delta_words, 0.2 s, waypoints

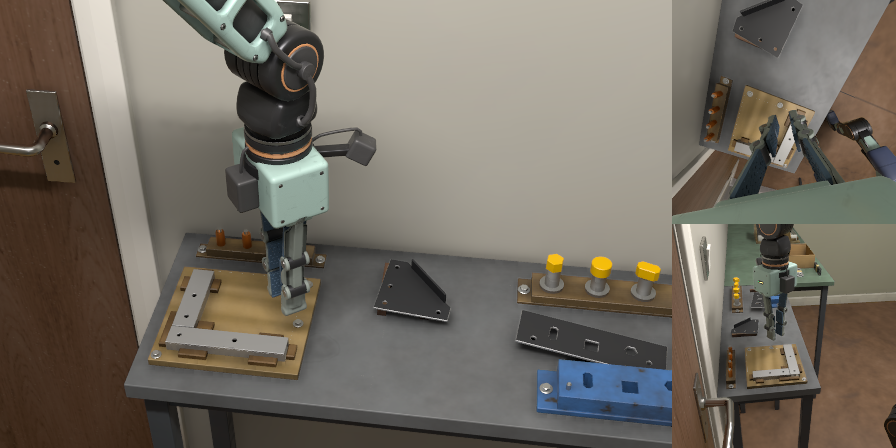R -65 754 808, -1 100 0, 47 0 -88, 21. Camera 829, -1 64 77, 100 2 0

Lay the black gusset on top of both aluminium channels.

R right 28 away 11 ccw 17
